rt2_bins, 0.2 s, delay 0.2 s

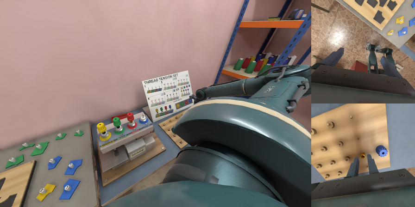R 190 -616 833, 0 1 -100, -34 -94 -1, 25. L 323 330 1112, 0 0 -100, 0 -100 0, 110. Base. Head -51 37. Camera 84 -67 1345, 50 -62 -60, -78 -63 0

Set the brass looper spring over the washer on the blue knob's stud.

0 128 128 121 128 128 128 197 128 128 128 128 128 128 0 128 128 128 128 128
